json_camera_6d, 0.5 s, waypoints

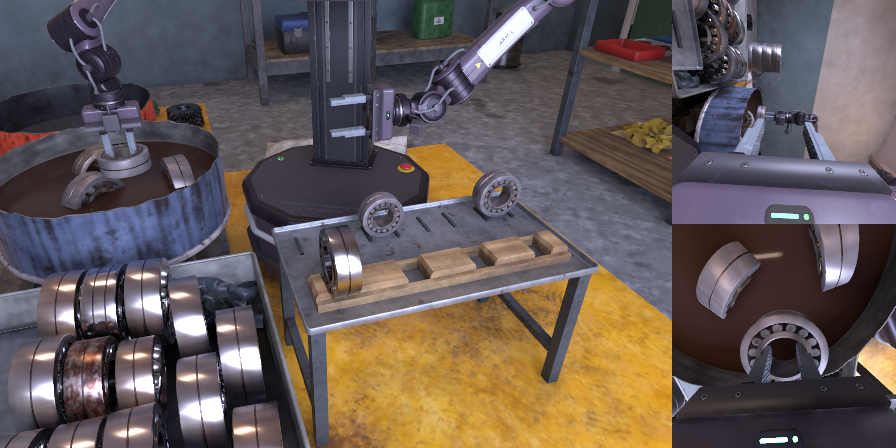R -479 -149 1117, 2 86 52, 96 -16 23, 35. L -1 -220 1025, -96 16 -23, -1 -85 -52, 56. Base. Camera 872, -1 -85 -52
{"right": {"position": [-0.479, -0.149, 1.117], "rotation": [-0.282, -0.493, 0.823, 0.959, -0.161, 0.232], "gripper": 0.035}, "left": {"position": [-0.001, -0.220, 1.025], "rotation": [0.281, 0.499, -0.820, -0.015, -0.852, -0.524], "gripper": 0.056}, "base": [0.000, 0.000, 0.000]}

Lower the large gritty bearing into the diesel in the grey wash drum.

{"right": {"position": [-0.477, -0.126, 1.131], "rotation": [-0.282, -0.493, 0.823, 0.959, -0.160, 0.233], "gripper": 0.060}, "left": {"position": [-0.002, -0.220, 1.024], "rotation": [0.286, 0.503, -0.815, -0.011, -0.849, -0.528], "gripper": 0.056}, "base": [0.000, 0.000, 0.000]}
